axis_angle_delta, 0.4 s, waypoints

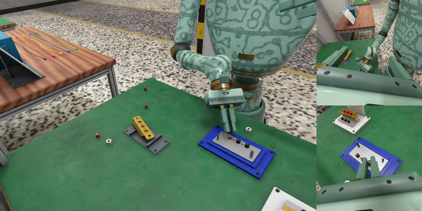R 469 25 55, 68 42 -60, 54 -84 1, 9. L 376 107 375, -22 -89 -40, -88 35 -30, 110. Camera 977 81 489, -70 -42 -58, -48 88 -6

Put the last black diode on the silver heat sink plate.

right position: 0.1 0.4 -0.4; rotation: 0.50 0.09 0.86 0.9; gripper: 0.0
left position: 0.0 0.0 0.0
